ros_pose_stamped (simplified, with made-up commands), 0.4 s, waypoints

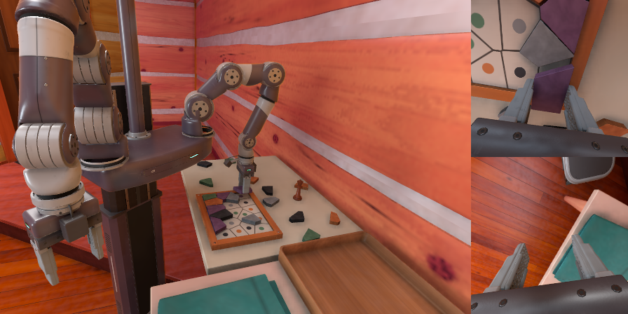R 307 -382 251, -1 0 -100, 1 100 0, 65. L 193 339 62, 0 0 -100, -81 59 0, 46. Base. Camera 731 -504 614, -53 76 -38, 80 59 5
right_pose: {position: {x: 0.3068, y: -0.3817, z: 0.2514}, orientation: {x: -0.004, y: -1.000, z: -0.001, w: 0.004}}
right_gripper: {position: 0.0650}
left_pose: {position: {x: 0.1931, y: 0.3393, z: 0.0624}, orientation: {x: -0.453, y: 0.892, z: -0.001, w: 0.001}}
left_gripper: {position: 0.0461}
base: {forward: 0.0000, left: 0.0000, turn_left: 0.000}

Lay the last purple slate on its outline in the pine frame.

right_pose: {position: {x: 0.3069, y: -0.3817, z: 0.2514}, orientation: {x: -0.004, y: -1.000, z: -0.001, w: 0.005}}
left_pose: {position: {x: 0.1882, y: 0.3378, z: 0.0590}, orientation: {x: -0.453, y: 0.892, z: -0.001, w: 0.001}}
left_gripper: {position: 0.0383}
base: {forward: -0.0001, left: 0.0000, turn_left: 0.000}
